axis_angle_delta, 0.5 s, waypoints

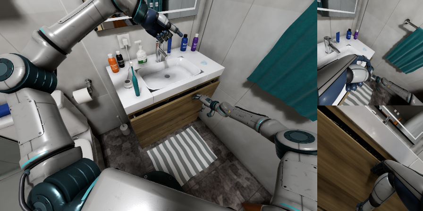R 703 -126 682, 29 30 -91, 65 63 42, 93, tips 15 -8 122, 21 101 119, 4 104 123, -12 105 119, -28 100 99. L 576 79 1163, -25 -83 -50, -95 10 31, 0, tips 33 -78 95, 29 -111 115, 5 -29 74, -8 -26 68, -19 -28 64. Camera 122 20 1321, 60 17 -79, 27 -96 0

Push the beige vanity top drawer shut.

right position: 1.5 1.5 0.1; rotation: -0.37 -0.83 -0.41 0.3; thumb: 0.0 0.0 0.0; index: 0.1 0.1 0.0; middle: -0.1 0.2 -0.1; ring: -0.1 0.0 0.0; little: 0.0 0.0 0.0
left position: 0.0 0.0 0.0; rotation: -0.97 0.20 -0.12 0.1; thumb: 0.0 0.0 0.0; index: -0.1 0.0 0.0; middle: 0.0 0.0 0.1; ring: 0.0 0.0 0.0; little: 0.1 0.0 0.0
